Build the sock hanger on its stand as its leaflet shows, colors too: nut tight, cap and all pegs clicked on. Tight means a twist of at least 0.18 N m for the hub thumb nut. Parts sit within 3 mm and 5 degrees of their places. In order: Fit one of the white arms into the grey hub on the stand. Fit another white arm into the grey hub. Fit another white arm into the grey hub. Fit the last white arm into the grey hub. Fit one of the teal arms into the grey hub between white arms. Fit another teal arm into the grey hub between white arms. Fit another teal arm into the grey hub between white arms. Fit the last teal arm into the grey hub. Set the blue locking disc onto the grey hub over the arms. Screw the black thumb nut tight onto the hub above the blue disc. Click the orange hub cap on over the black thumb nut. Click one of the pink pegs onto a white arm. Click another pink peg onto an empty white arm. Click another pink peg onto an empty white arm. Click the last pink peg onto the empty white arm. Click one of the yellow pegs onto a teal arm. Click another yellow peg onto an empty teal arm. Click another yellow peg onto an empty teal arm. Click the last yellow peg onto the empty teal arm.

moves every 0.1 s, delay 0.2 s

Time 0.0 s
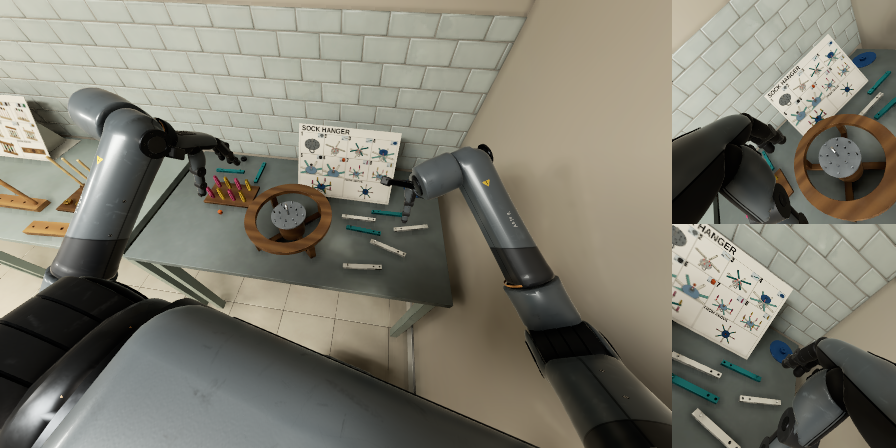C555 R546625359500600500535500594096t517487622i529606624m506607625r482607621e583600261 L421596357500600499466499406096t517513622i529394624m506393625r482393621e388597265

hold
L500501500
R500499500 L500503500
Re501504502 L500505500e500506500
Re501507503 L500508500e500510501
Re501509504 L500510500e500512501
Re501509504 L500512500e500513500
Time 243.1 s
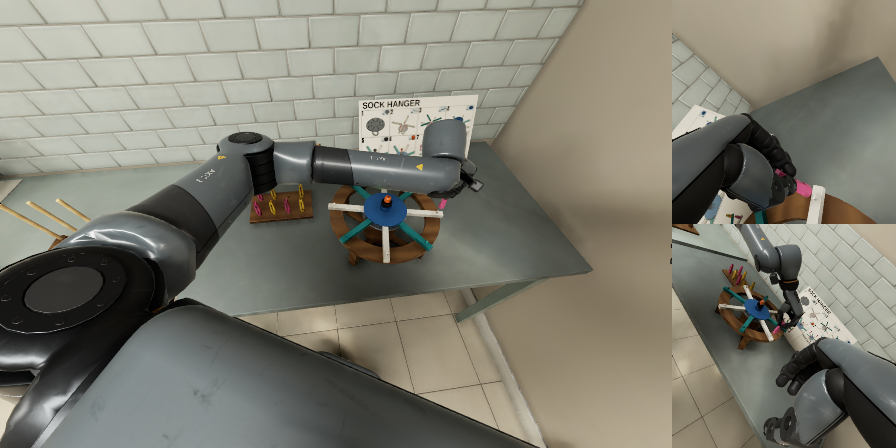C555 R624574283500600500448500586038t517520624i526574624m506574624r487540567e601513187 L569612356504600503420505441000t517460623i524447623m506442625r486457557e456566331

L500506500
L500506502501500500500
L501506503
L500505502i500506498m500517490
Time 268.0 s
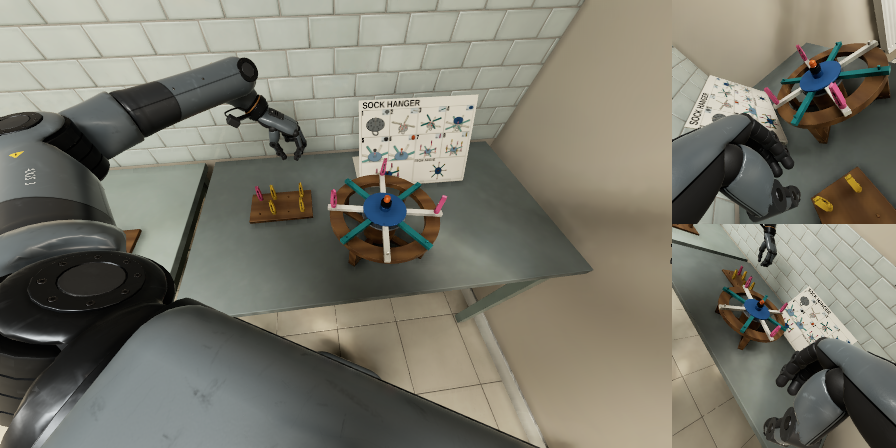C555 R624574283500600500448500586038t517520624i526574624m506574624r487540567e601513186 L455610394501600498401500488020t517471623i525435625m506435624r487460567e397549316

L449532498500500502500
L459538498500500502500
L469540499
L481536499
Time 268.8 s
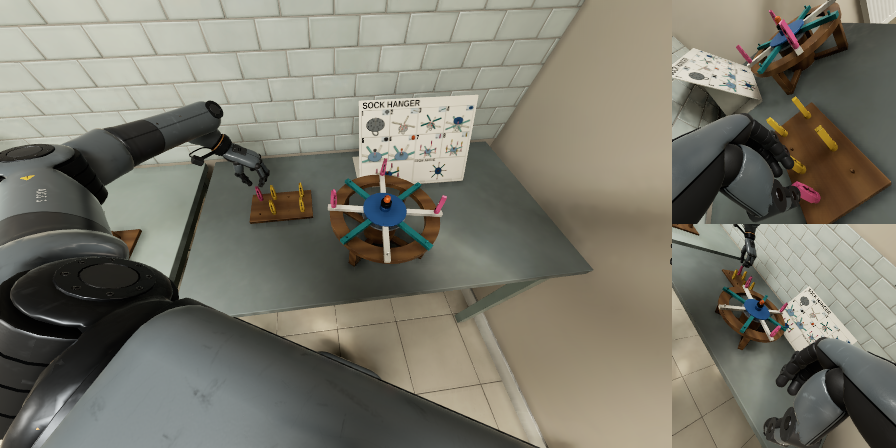C555 R624574283500600500448500586038t517520624i526574624m506574624r487540567e601513186 L425637392498600499401498488020t517471623i525435625m506435624r487460567e393558311

hold
L499504501500503501500
L499508503501505501500
L500511502501504500500
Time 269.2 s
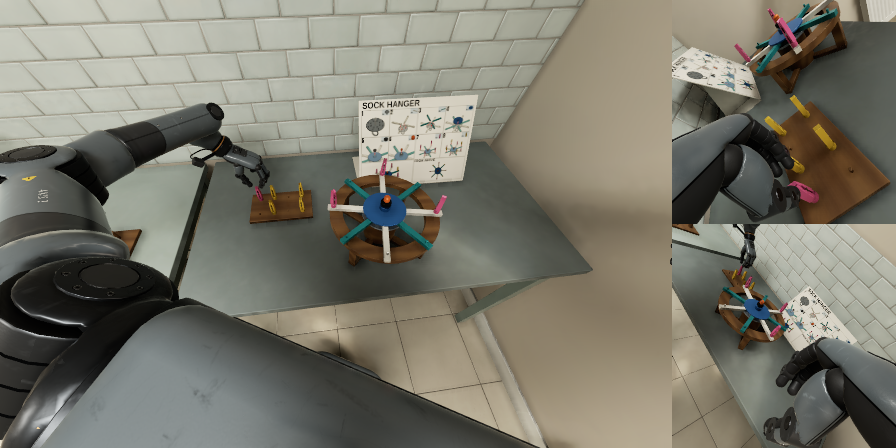C555 R624574283500600500448500586038t517520624i526574624m506574624r487540567e601513187 L425637392497600499401497489020t517471623i525435625m506435624r487460567e393558311

L500513501500502500500
L500512500
L501509500t500499500i500502500m500502500
L500506500t500497500i500505500m500505500
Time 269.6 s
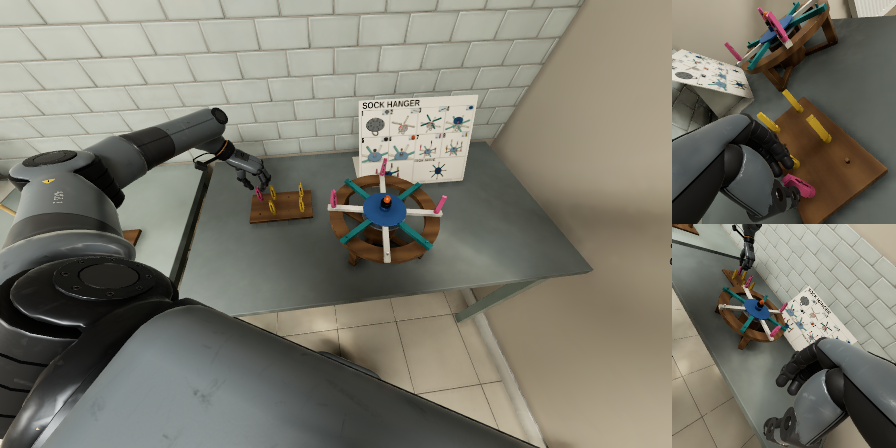C555 R624574283500600500448500586038t517520624i526574624m506574624r487540567e601513186 L424642393497600500400497494020t517471623i525435625m506435624r487460567e396561313

L500504500
Lt500497500i500505500m500505500
Lt500497500i500505500m500505500
Lt500497500i500505500m500505500
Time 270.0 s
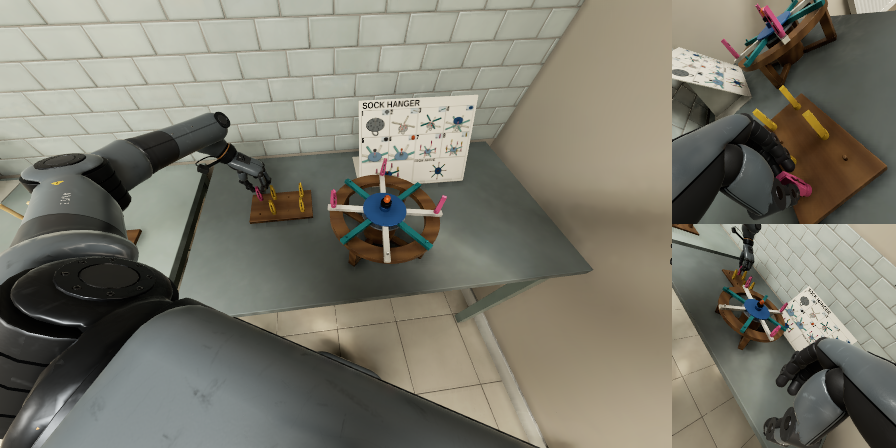C555 R624574283500600500448500586038t517520624i526574624m506574624r487540567e601513186 L425645393497600500400497494013t517469623i525440625m506439624r487460567e397563314

Lt500501500i500501500m500505500
Lm500505500
Lt501496499i500503499m500501499
Lt501490498i500505499m500501499r500500498
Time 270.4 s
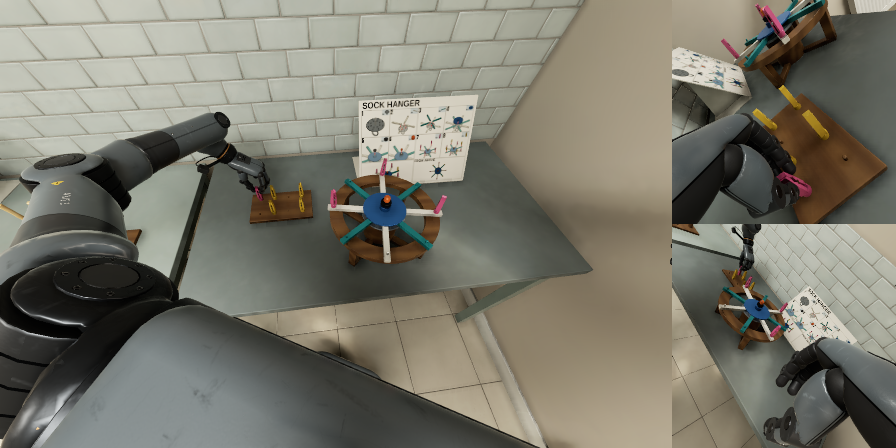C555 R624574283500600500448500586038t517520624i526574624m506574624r487540567e601513187 L425645393497600500400497494009t517469624i524443625m506445625r487460567e397563314

Lt501492498i500504499m500500499r500500497
L500499499t501491497i500505498m500503498r500500497
L500497499t501486496i499508497m500506497r500500497
L500495500t502482494i499511496m500508496r500500497e499494500
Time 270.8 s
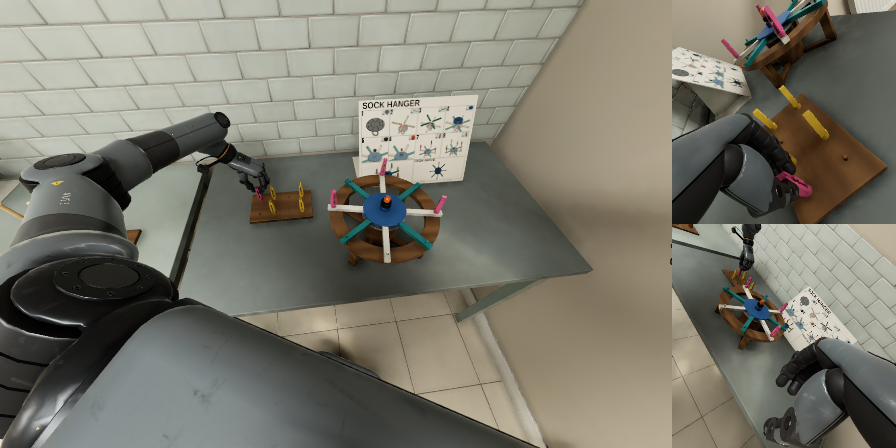C555 R624574283500600500448500586038t517520624i526574624m506574624r487540567e601513187 L425645393497600500400497494007t517467623i524443625m506444625r487460564e397563314

L500491500t503482494r500500497e498492500
L500487500i499512496m500504498r500500497
L500481500i499513495
L502475499t504485495r500499497
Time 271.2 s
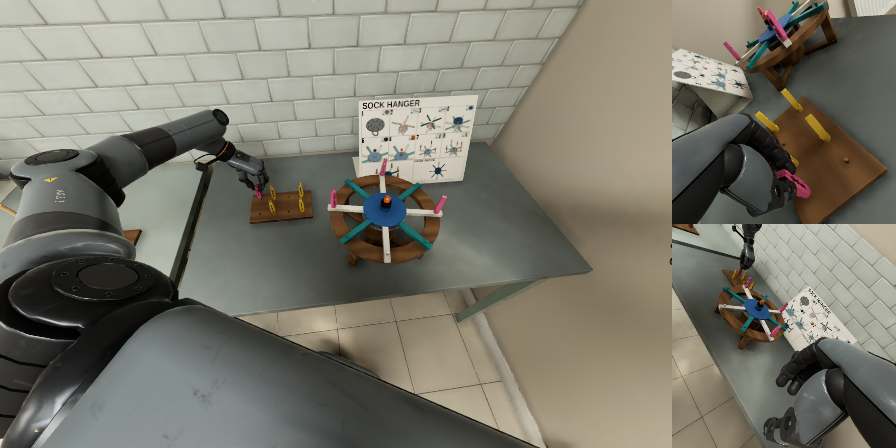C555 R624574283500600500448500586038t517520624i526574624m506574624r487540567e601513186 L425642392497600500400497494002t516464622i524443625m506448623r487460561e396561313

L507466494500502500500
L515459489500503500500
L527457481500505499500t504483494r500499499
L537460474499508499500t504481493i499515494m500505498e491475489
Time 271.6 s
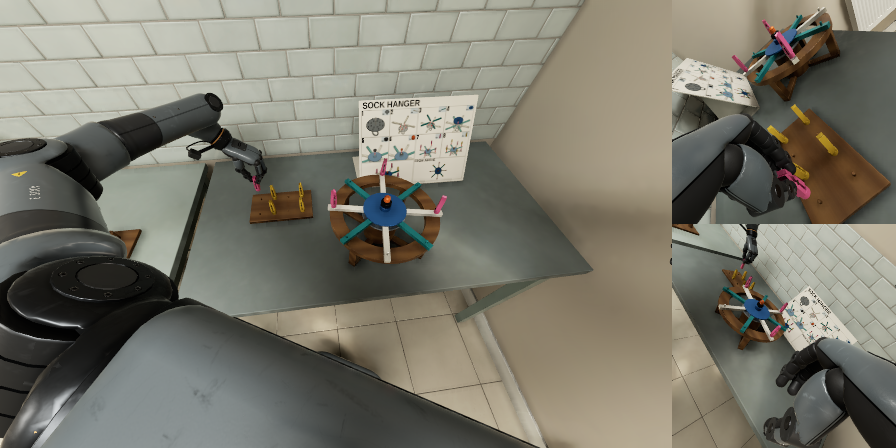C555 R624574283500600500448500586038t517520624i526574624m506574624r487540567e601513186 L427629391497600501400497496002t516464623i524443625m506448623r487459557e393555311

L543466470499509499500t505479491i499516493m500506497r500499499e494478492
L547473468500509499500t505478491i499517493
L549479465499510499500
L550481465499511498500
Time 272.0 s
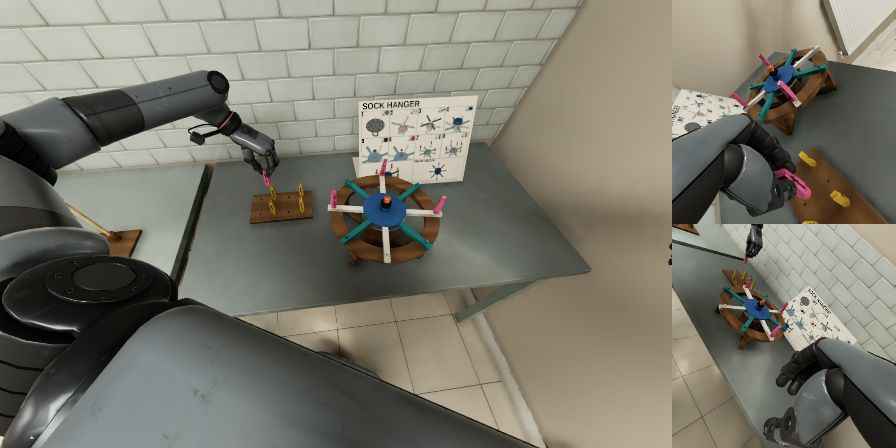C555 R624574283500600500448500586038t517520624i526574624m506574624r487540567e601513187 L443613380497600501400497507001t516463622i524443625m506448623r486458556e388545306

L551486465499511498500
L551488465499510499500
L551491464499510499500t505481493m500504498e507502509
L551493465500511498500t505486495i499514494m500502499e511505514
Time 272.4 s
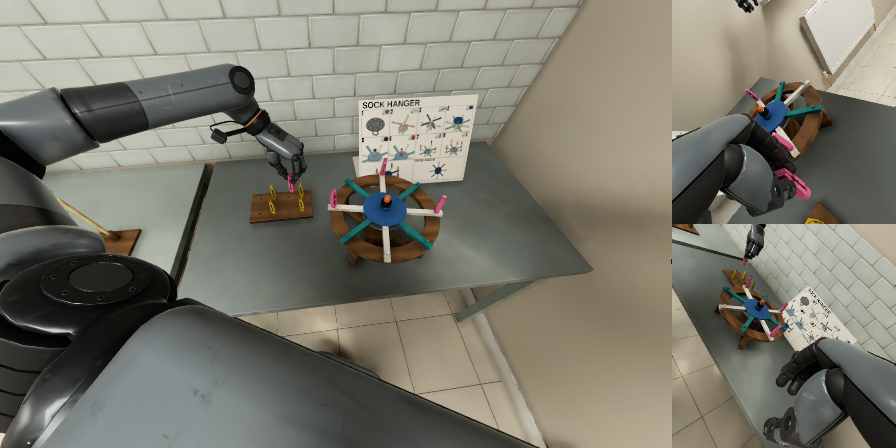C555 R624573283500600500448500586038t517520624i526574624m506574624r487540567e601513187 L466605364499600500403499523001t515463622i524443625m506448623r486457556e388542306

L552495464499511498500e514510517
L552497464499511498500m500501500e519513521
L551499464499510499500e522515522
L552501464500510499500i499515494e526516523
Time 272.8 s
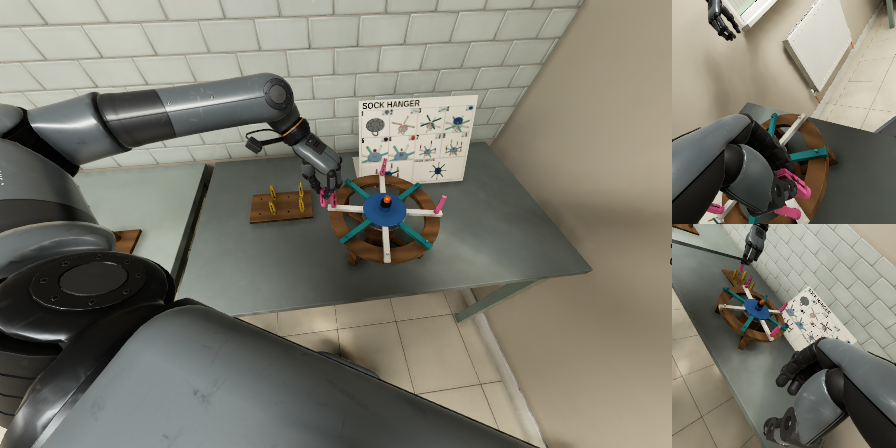C555 R624574283500600500448500586038t517520624i526574624m506574624r487540567e601513187 L488603349501600500408501538001t516464622i524443625m506448623r486457556e393545311

L552504465500511498500e532517524
L551506465499511498500t504484495m500502499e535517523
L547509468499509499500t505482493i499517493m500503498e536517520
L541513472500508499500t505479492i499518492m500504498e536516516
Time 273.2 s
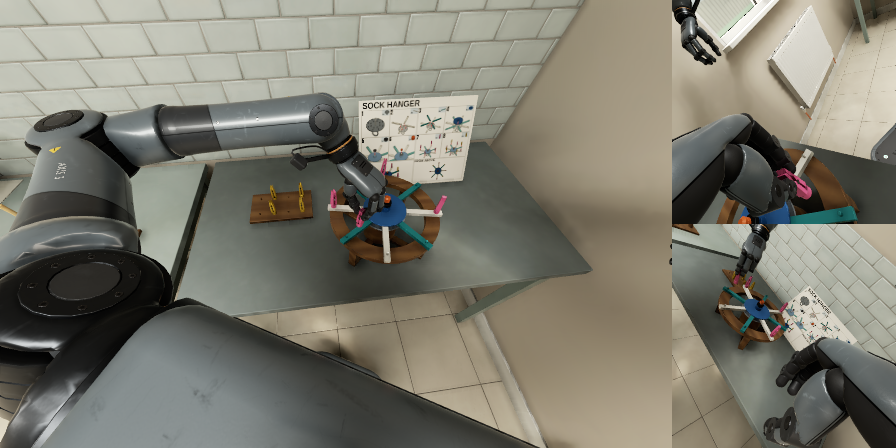C555 R624574283500600500448500586038t517520624i526574624m506574624r487540567e601513187 L511604333502600498415503553001t516464622i524443625m506448623r486457556e405552322

L530516479500506499500t505478491i498519492m500505498
L518516487500504499500m500504498
L508511494
L501504499500500499500t505485495i499516494m500501500
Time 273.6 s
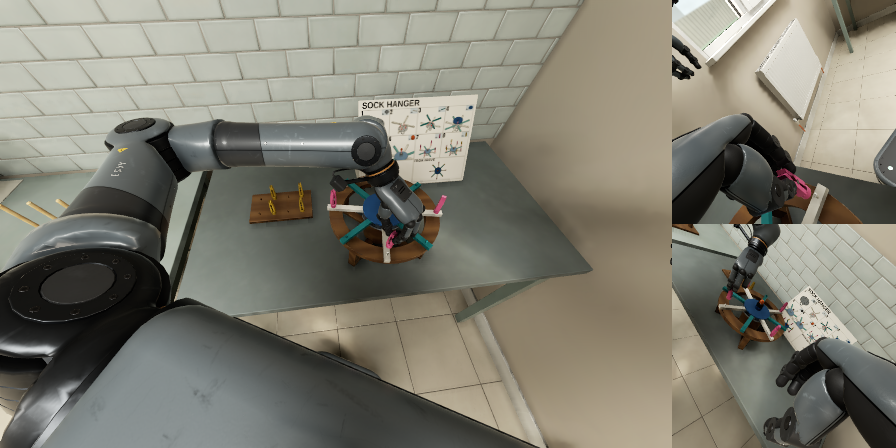C555 R624574283500600500448500586038t517520624i526574624m506574624r487540567e600513186 L527610322502600498421503562001t516463622i524443625m506449623r486457556e420559329

Lt505486495i499515494
hold
L499500500499500500500m500501499
L495504503496500500500
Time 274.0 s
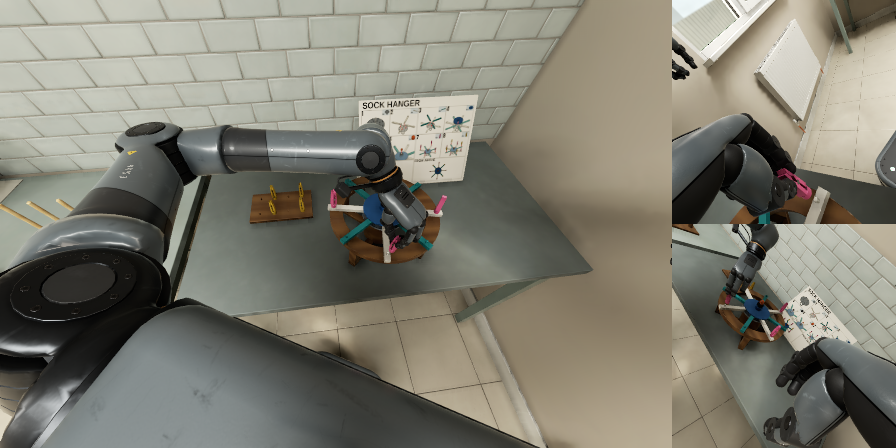C555 R624574283500600500448500586038t517520624i526574624m506574624r487540567e601513186 L529612321503600498422504562001t516464623i524443625m506448624r486457556e422560329

L492509505494500501500
L495509504495500501500
L500507502
L502505500
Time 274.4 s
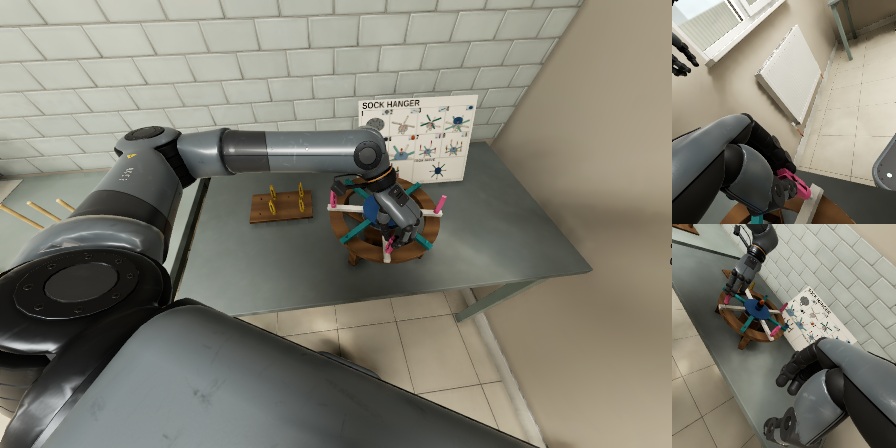C555 R624574283500600500448500586038t517520624i526574624m506574624r487540567e600513187 L526614322502600492422507562001t516464623i524443625m506448623r486457556e421562329

L502505499
L501505500
L500506500i499516493m500500501
L499508500t505483494i499517492m500501500
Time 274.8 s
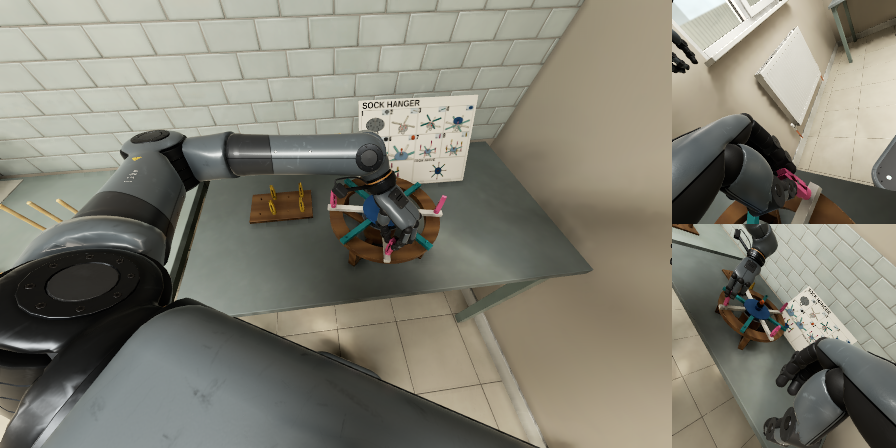C555 R624574283500600500448500586038t517520624i526574624m506574624r487540567e600513187 L527616322502600491422508562001t516464623i524443625m506448623r486457556e422563329

L499510501t505481493i498519492m500503499
L498514501t506478491i498520491m500504498
L498517501
L498513501t503478491i499515494m500507495
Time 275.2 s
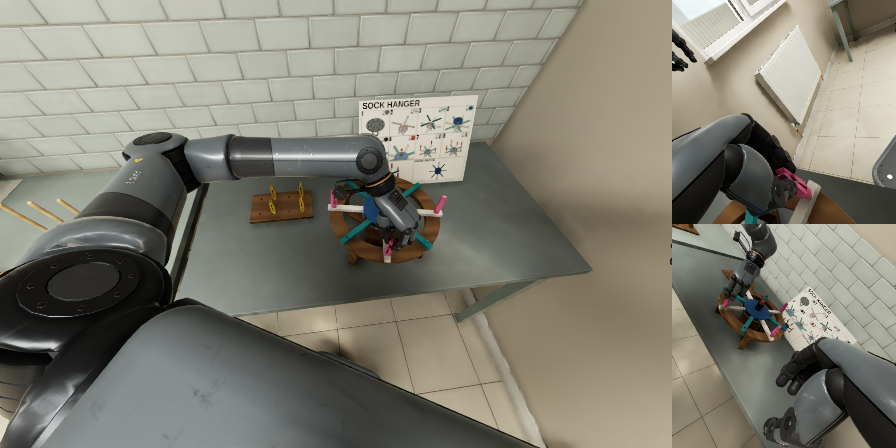C555 R624574283500600500448500586038t517520624i526574624m506574624r487540567e601513187 L527618323503600491422508562001t516463622i524443625m506449623r486457556e422564329

L498512501
L499507501
L499501501
L499498501
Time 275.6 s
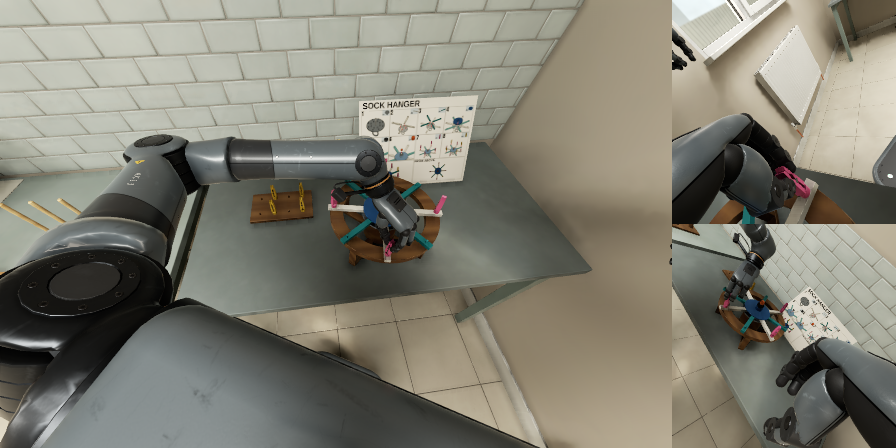C554 R624574283500600500448500586038t517520624i526574624m506574624r487540567e601513187 L527619323503600491422508562000t516462622i524442625m506449622r486457556e422565329

L499495500
L500495500t504482493i499515494m500505497
Lt503486495i499514495m500504498
Lt503483493i499515494m500505497
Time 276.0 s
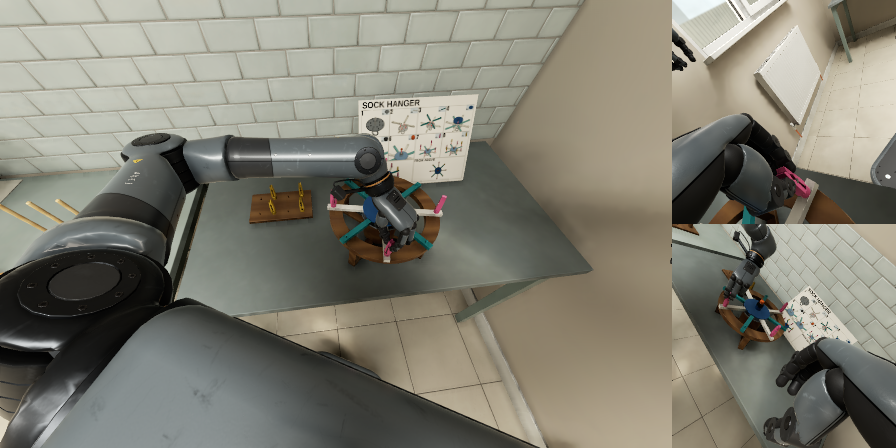C555 R624574283500600500448500586038t517520624i526574624m506574624r487540567e600513186 L526618322502600491422508562000t516462622i525441625m506449622r486457556e422565328

Lt504480492i499516494m500506497
Lt504479491i499517493
L500501500t504478491i499518493m500507496
L499502500499500500500t503484494i499514495m500506497
L499502500t501494498i500505499m500502499e501497501
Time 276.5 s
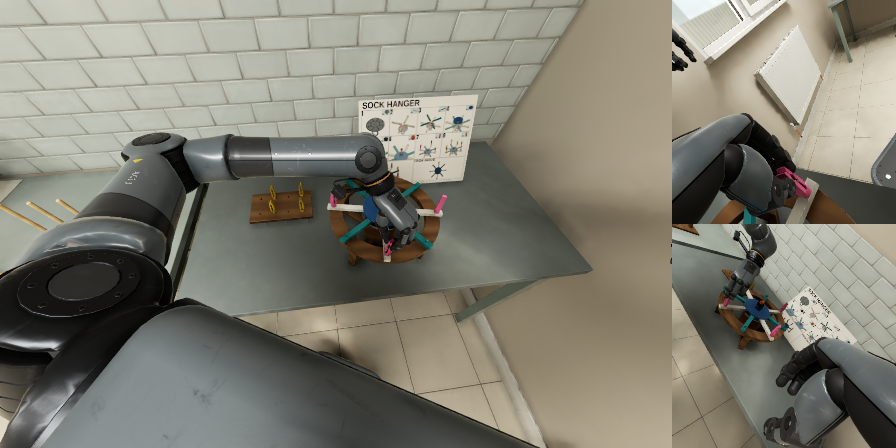C555 R624574283500600500448500586038t517520624i526574624m506574624r487540567e600513186 L527618323502600491422507562000t516462622i525441625m506449622r486457556e422564328

L500500500t500501500i500499500m500499500e500497501
Lt500501500i500499500m500498500
Lt500502500i500499500m500498500
Lt500502500i500498500m500497500
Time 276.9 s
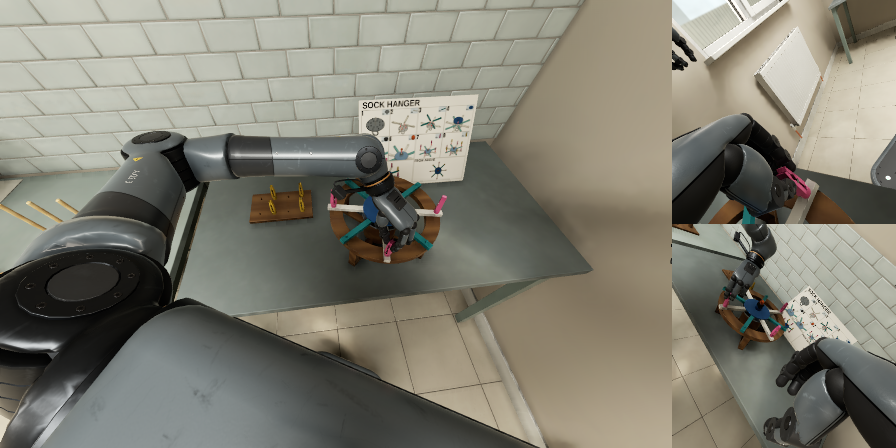C555 R624574283500600500448500586038t517520624i526574624m506574624r487540567e600513186 L527618323502599490422508562003t516463622i525440626m506448623r486457556e422564329

Lt500506500i501493499m500492500r500501502
Lt501508501m500486501r500501505
Lt501506501i500496499m500489502r500502506
Lm500495502r500502506
L500498500t500500501i500502500m500500501r500501505
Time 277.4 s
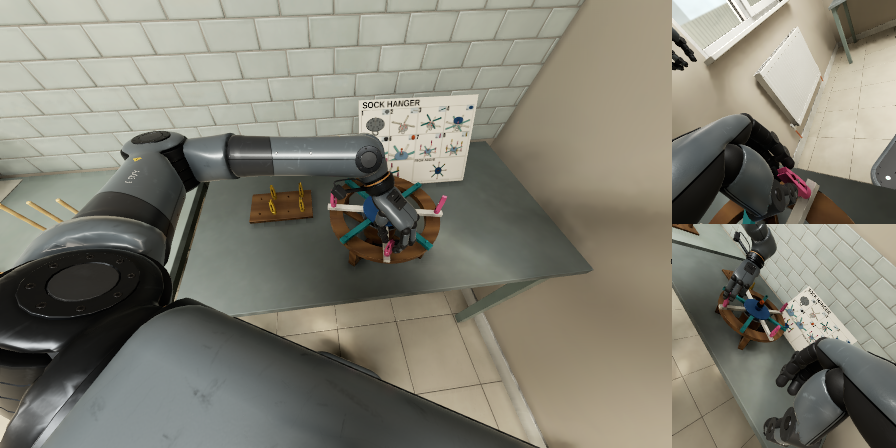C555 R624573283500600500448500586038t517520624i526574624m506574624r487540567e600513186 L527618323502599490422508562016t516469623i525434625m506440623r487458558e422564329

L500489500r500500504
L497479502500499500500
L486474510500496500500
L473473521501494500500
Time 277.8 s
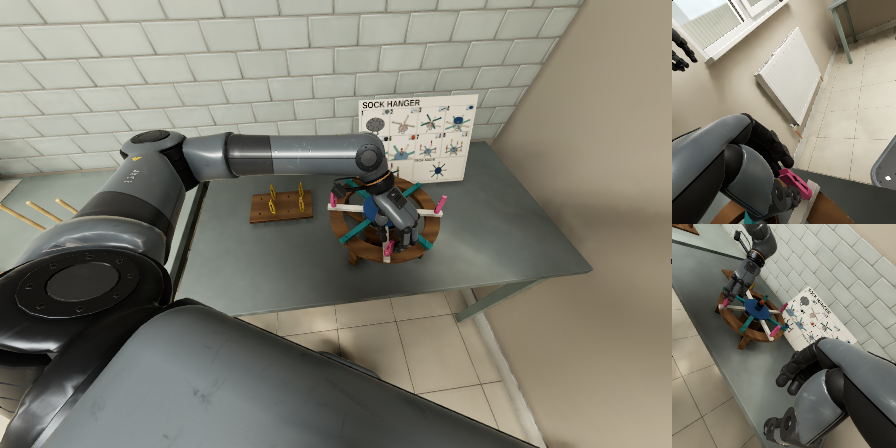C555 R624573283500600500448500586038t517520624i526574624m506574624r487540567e600513186 L527616323502599490422508562021t516472624i525434625m506435625r487460565e422563329

L460479531501491501500e467479487
L452487537501488501500e461479481
L449494540501487501500e462481478
L449498540502487502500
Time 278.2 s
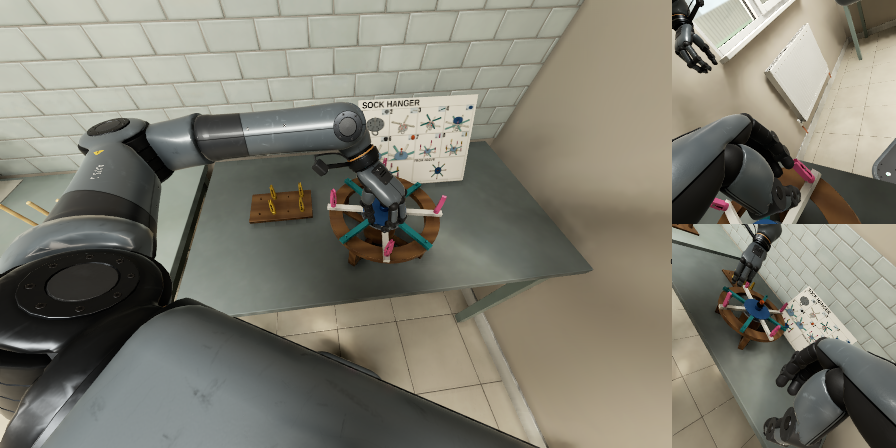C555 R624574283500600500448500586038t517520624i526574624m506574624r487540567e600513187 L516605331503600491416507554020t516471624i525435625m506435625r487460566e411556325

L450500540502487502500
L450502540501487502500
L450505541501488502500
R500500500 L450508541502488502500
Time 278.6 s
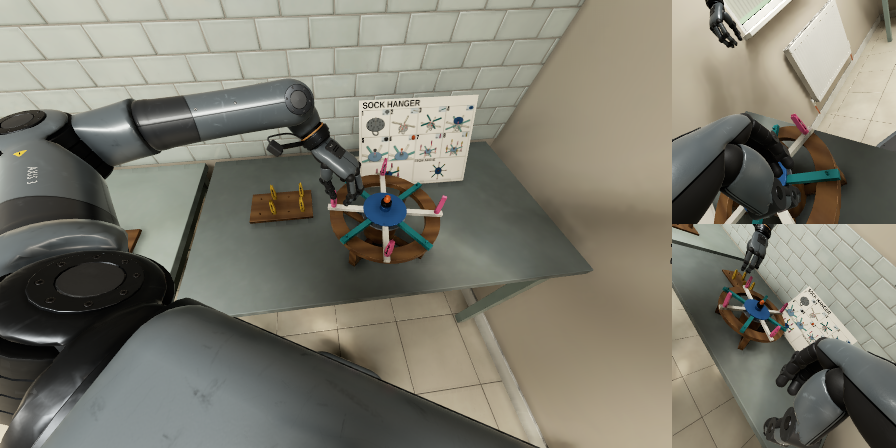C555 R624574283500600500448500586038t517520624i526574624m506574624r487540567e601513187 L493604349503600495407505537020t516471624i525435625m506435625r487460566e397549316

L449510540502487502500e490493489
L450512539501487502500e493494491
L451516539501488502500
L452521539502488502500
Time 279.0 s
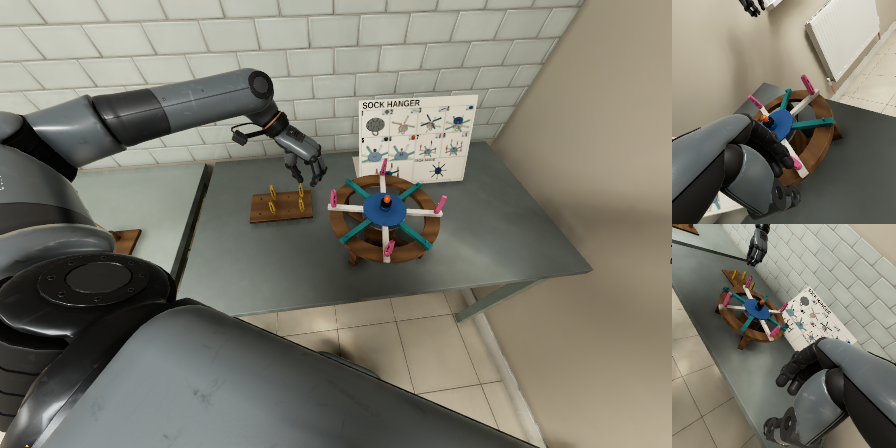C555 R624574283500600500448500586038t517520624i526574624m506574624r487540567e601513186 L471607367501600497402502518020t516471624i525435625m506435625r487460566e391546309

L454526537502488502500
L457532534501489502500
L464538529501491502500
L473542523501493502500
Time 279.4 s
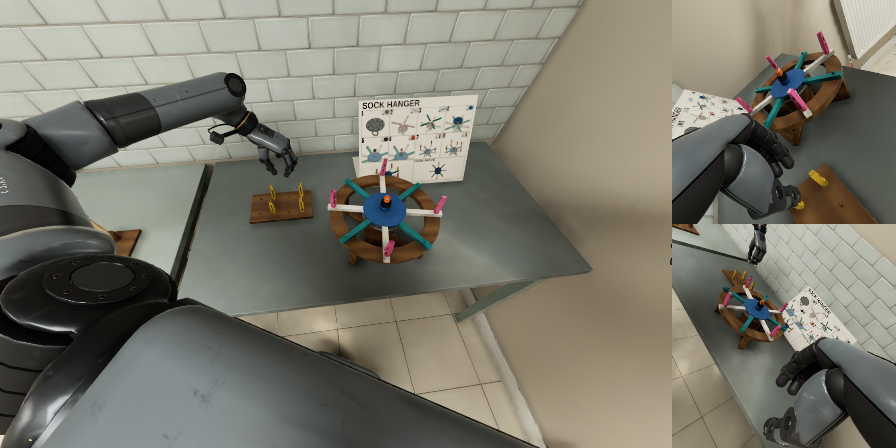C555 R624574283500600500448500586038t517520624i526574624m506574624r487540567e600513186 L450616384499600499400499500020t516471624i525435625m506435625r487460566e391549309

L484539514501495501500e510516508
R500500500 L493530506e507512505
L499516502
hold
